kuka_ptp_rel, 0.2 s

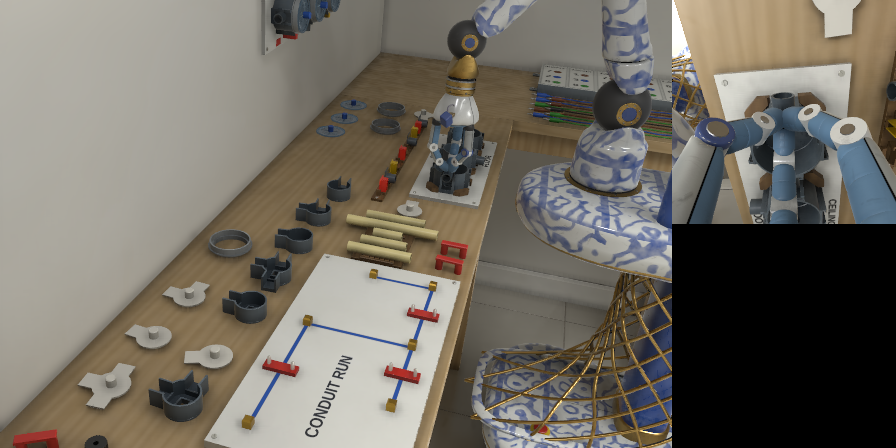R joints -12 8 8 127 7 43 51, 376 143 73, -1 11 -99, 81 -59 -7, 0, tips 0 -7 146, 6 2 145, -7 4 145. Torso joints 490. Base. Camera 255 1476 655, 22 -84 -49, -96 -28 5

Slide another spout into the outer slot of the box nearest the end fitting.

GRIP(7.2)
SET_thumb({thumb_x 0.0, thumb_y -1.7, thumb_z 0.8})
SET_index({index_x 1.9, index_y 0.6, index_z 1.5})
SET_middle({middle_x -1.9, middle_y 1.1, middle_z 1.5})
